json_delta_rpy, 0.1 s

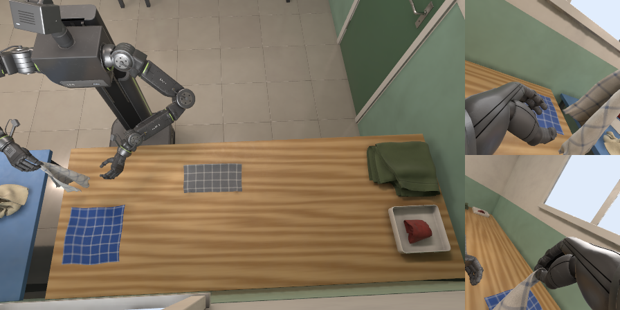R 531 -85 1154, 19 47 -86, 72 53 45, 0, tips 12 39 102, 18 45 105, 4 46 104, -11 42 102, -23 44 91. L 500 74 964, 20 -90 -38, -98 -20 -3, 32, tips 13 -17 104, 18 -61 105, 3 -62 105, -10 -62 102, -23 -64 92. Base. Camera 967 634 2217, -38 2 -92, 4 100 0

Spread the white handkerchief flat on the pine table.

{"right": {"rotation": {"roll": 0.1, "pitch": -1.9, "yaw": 1.9}}, "left": {"position": {"x": 1.7, "y": -1.3, "z": -1.9}, "rotation": {"roll": -0.7, "pitch": 0.5, "yaw": 1.5}}}
